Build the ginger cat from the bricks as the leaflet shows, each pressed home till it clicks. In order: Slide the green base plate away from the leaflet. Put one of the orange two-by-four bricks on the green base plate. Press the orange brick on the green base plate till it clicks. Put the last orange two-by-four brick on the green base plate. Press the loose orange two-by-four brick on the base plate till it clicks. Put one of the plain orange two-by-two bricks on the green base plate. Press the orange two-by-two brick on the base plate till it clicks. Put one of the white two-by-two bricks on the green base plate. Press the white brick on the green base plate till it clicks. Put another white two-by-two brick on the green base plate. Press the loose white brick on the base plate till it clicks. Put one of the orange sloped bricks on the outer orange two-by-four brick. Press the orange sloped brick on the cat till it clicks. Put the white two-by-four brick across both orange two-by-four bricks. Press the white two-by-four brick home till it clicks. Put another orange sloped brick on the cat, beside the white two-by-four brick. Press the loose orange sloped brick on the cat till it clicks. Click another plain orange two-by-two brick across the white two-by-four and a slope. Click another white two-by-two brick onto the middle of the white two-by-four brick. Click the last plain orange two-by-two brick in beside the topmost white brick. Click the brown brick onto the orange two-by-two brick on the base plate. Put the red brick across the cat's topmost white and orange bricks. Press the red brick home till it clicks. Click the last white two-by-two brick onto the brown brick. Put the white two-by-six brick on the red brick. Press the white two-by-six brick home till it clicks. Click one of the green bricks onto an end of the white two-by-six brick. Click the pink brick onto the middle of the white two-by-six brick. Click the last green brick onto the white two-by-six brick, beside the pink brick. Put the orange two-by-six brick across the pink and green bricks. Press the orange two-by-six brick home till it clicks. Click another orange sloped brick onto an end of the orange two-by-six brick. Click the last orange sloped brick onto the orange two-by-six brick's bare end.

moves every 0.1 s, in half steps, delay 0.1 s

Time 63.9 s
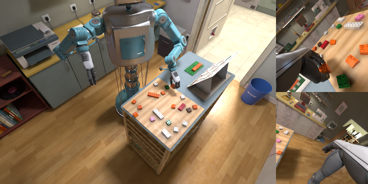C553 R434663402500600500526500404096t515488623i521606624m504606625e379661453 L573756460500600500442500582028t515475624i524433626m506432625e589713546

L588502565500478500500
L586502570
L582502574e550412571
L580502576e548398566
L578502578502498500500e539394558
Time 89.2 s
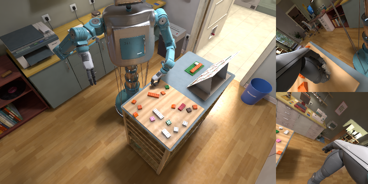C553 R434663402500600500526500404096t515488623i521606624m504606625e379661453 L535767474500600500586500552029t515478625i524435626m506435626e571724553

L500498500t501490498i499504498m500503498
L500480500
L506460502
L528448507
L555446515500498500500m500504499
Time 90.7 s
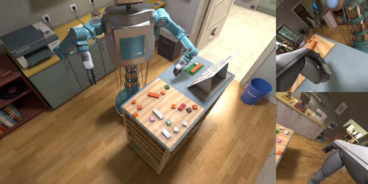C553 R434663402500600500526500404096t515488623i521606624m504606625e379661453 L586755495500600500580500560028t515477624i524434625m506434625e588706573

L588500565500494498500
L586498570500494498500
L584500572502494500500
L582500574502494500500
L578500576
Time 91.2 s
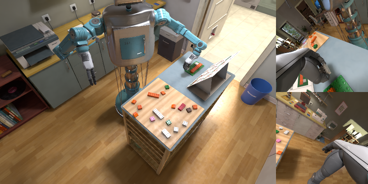C553 R434663402500600500526500404096t515488623i521606624m504606625e379661453 L609755513500600500576500565028t515477624i524434625m506434625e589700582

L572504576502496498500
L559524559502496498500
L544544536
L527550513
L512542499
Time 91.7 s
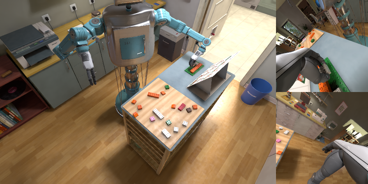C553 R434663402500600500526500404096t515488623i521606624m504606625e379661453 L625761528500600500574500567028t515477624i524434625m506434625e591697582

L502524498
hold
hold
hold
L502502496
L504506494
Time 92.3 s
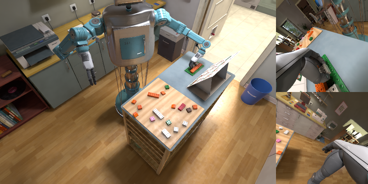C553 R434663402500600500526500404096t515488623i521606624m504606625e379661453 L626765527501600500574499567028t515477624i524434625m506434625e591699580

hold
L500504498
L498504500
L500506500
L500504500
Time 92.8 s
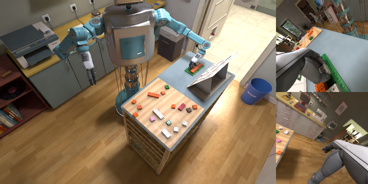C553 R434663402500600500526500404096t515488623i521606624m504606625e379661453 L626766527501600500574499567028t515477624i524434625m506434625e592699579

L500504498
L500504500
L500506500
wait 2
L500502500t501494499i500503500m500503499
L500498500t500498500i500501500m500501500
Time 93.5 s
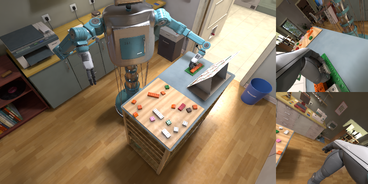C553 R434663402500600500526500404096t515488623i521606624m504606625e379661453 L626767527501600500574499567028t515477624i524435625m506434625e592700578

Lt500501500i500499500m500499500
L500498500t500501500m500499500
L500492500t500502500i500498500m500498500
L498482500t500502500i500497500m500497500
L498468498t500505500i500493500m500493500
L494460494t500509500i500488500m500488500
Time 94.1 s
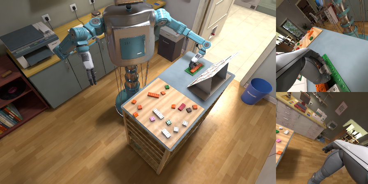C553 R434663402500600500526500404096t515488623i521606624m504606625e379661453 L626765526501600500574499567033t515480625i524432626m506432626e592699579

L483472477t500506500
L472490463500500502500
L476502469
L487510485
L494516494
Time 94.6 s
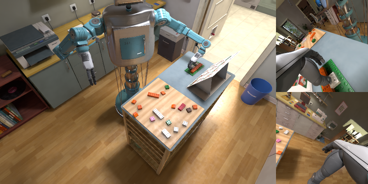C553 R434663402500600500526500404096t515488623i521606624m504606625e379661453 L622759521500600500574499567052t515487625i524420626m506420626e591699580

L498520498
L500522500
L498522500
L498524502
L500526500
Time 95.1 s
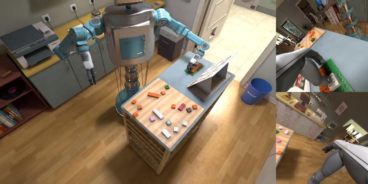C553 R434663402500600500526500404096t515488623i521606624m504606625e379661453 L621763520500600500574499567053t515487624i524420626m506420626e591700579

L500526502t499498500
hold
Lt498497500
L498524504
Lt497496501
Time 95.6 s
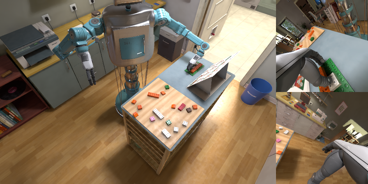C553 R434663402500600500526500404096t515488623i521606624m504606625e379661453 L621764519502600502574497567054t517488624i524420626m506420626e591700579

L498516504
L500504506
L502488506
L500470502t498497500
L495456478496494502500t499499500
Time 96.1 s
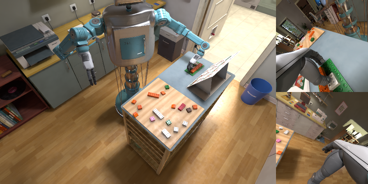C553 R435663402500600500526500404096t515488623i521606624m504606625e379661453 L621762520501600501574499567050t514485625i524420626m506420626e591700579

L487458443498482500500t501501500
L479470413498472500500t501502500
L473486399500466502500
L467494400500464502500t501501500
L461496404498462500500
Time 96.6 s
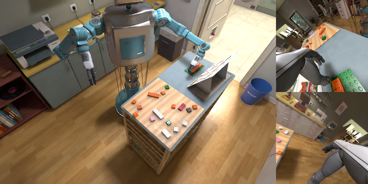C553 R434663402500600500526500404096t515488623i521606624m504606625e379661453 L616754501500600501558499581051t514486625i524420626m506420626e591701576

L457498408498460498500
L451498412498462500500
L448498419498462500500
L444498425498462500500
L438498429498460500500
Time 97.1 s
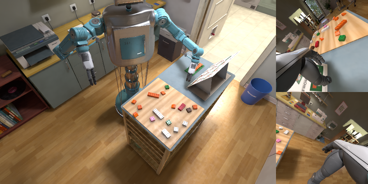C553 R434663402500600500526500404096t515488623i521606624m504606625e379661453 L604754478500600500526499596052t515486625i524420626m506420626e589709568

L432498433500460500500
L427500440500462500500
L423500444498462500500
L419498450498462500500
L415498454500462500500
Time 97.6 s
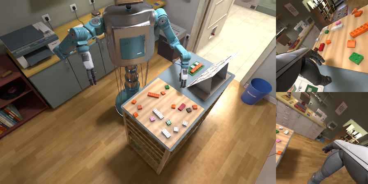C553 R434663402500600500526500404096t515488623i521606624m504606625e379661453 L584753462500600500491500600052t515486625i524420626m506420626e578720557

L412500459500460500500
L408500463500460500500
L402500467500462500500e425522454
L398502473500464498500e456510456
L415512480500468498500e480504465
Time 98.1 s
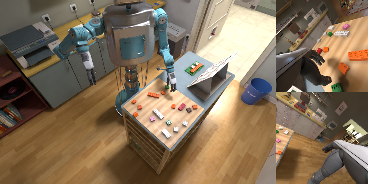C553 R434663402500600500526500404096t515488623i521606624m504606625e379661453 L559753452500600500457500590052t515486625i524420626m506420626e556729543

L445526489500476500500e495500480
L474526495500486500500e502498492
L492514498
hold
hold
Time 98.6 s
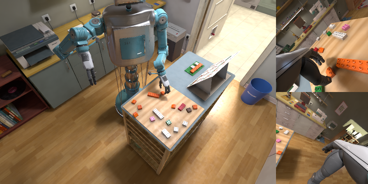C553 R434663402500600500526500404096t515488623i521606624m504606625e379661453 L549757450501600500444500583052t515486625i524420626m506420626e554729538

L502518500t500497500i500503500m500503500e512498505
L502534502t500495500i500505500m500505500e515498509
L502540502i500505500m500505500e507500512
L500536502t500495500i500505500m500505500e501502510
L500526500t500495500i500506500m500505500
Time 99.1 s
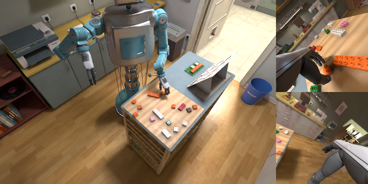C553 R434663402500600500526500404096t515488623i521606624m504606625e379661453 L549764450501600501444500583043t515482625i524425626m506425626e556729539

L500516500t500495500i500506500m500506500
Lt500495500i500506500m500506500
Lt500495500i500506500m500506500
Lt500494500i500506500m500506500
Lt500496499i500502499m500501499
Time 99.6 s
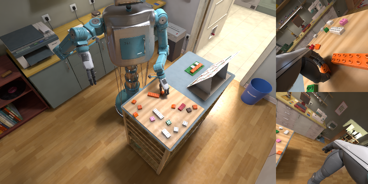C553 R434663402500600500526500404096t515488623i521606624m504606625e379661453 L549767450501600500444500583029t515477625i524433626m506433626e556729540

Lt500492498i499502499m500502499
L500498500t501490497i499503498m500503498
L500482500i499504499
L504462502t501491498i499506499m500505498
L525446511
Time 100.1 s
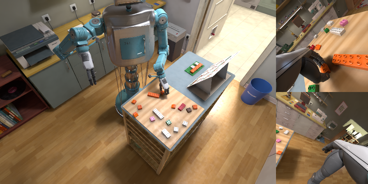C553 R434663402500600500526500404096t515488623i521606624m504606625e379661453 L549764450500600500444500583028t515475624i524433625m507433625e556729540

L549444523500498500500
L574462538500496502500
L589484549
L595496553500496500500e559476563
L593498555
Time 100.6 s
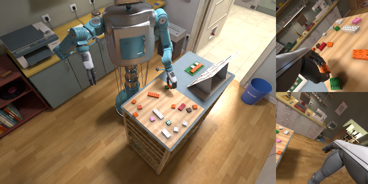C553 R434663402500600500526500404096t515488623i521606624m504606625e379661453 L566755459499600500442500582028t515475624i524433626m507433625e564727546

L591496557500496498500
L589496559
L589498561500496500500
L587498563502496500500
L585498564502496500500
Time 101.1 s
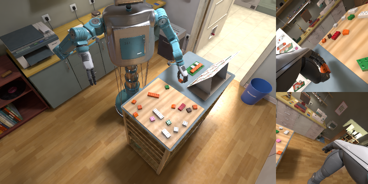C553 R434663402500600500526500404096t515488623i521606624m504606625e379661453 L590754474500600500440500580028t515475624i524433626m507433625e578718565

L586498566500496500500
L584498570500494498500
L580498572
L578498574500496500500
L578500576500496500500
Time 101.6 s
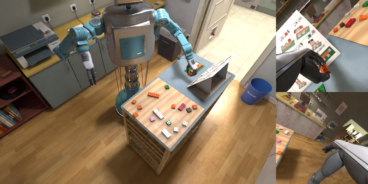C553 R434663402500600500526500404096t515488623i521606624m504606625e379661453 L612753493500600500437500578028t515475624i524433626m507433625e583706582

L576500576500496500500
L574500578502496498500
L572500580502496498500
L570500582500496500500
L568500582500496500500e487482525
